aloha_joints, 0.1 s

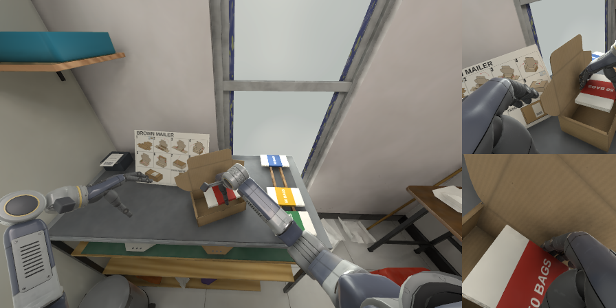R joints 8 41 -45 82 14 -77 24, 571 -18 934, 0 0 -100, 96 27 0, 96, tips 14 -13 123, 21 107 124, 4 105 125, -12 105 122, -28 99 105. L joints 59 35 -28 102 74 -93 -14, 472 263 1079, 10 -52 -85, -89 34 -31, 96, tips 15 12 123, 21 -106 124, 4 -106 125, -12 -107 121, -28 -105 102. Torso joints 637. Base. Camera 120 -8 1510, 78 -9 -62, -11 -99 0
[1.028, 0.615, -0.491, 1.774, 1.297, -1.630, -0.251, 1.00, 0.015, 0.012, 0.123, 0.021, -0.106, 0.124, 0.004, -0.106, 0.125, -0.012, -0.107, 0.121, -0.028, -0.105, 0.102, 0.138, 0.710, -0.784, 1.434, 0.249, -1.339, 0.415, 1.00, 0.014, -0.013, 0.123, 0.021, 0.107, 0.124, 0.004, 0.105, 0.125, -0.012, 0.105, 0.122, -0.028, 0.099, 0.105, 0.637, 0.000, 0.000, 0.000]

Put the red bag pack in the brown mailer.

[1.028, 0.614, -0.491, 1.775, 1.298, -1.631, -0.250, 1.00, 0.015, 0.012, 0.123, 0.021, -0.106, 0.124, 0.004, -0.106, 0.125, -0.013, -0.107, 0.121, -0.028, -0.104, 0.102, 0.075, 0.729, -0.784, 1.398, 0.230, -1.332, 0.468, 0.93, 0.014, -0.002, 0.126, 0.021, 0.101, 0.126, 0.004, 0.100, 0.125, -0.012, 0.101, 0.122, -0.028, 0.100, 0.105, 0.637, 0.000, 0.000, 0.000]
